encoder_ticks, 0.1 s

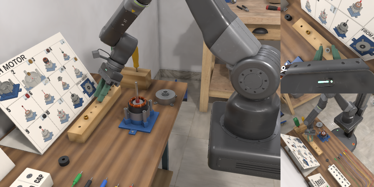R joints 17 47 87 56 39 77, 593 -79 69, 44 41 -80, 69 -73 0, 29. Torso joints 488. Camera 178 674 579, 27 -81 -52, -96 -27 -7
2240,2588,3043,2682,2493,2921,29,488

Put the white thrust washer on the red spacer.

2241,2598,3042,2692,2488,2907,29,488
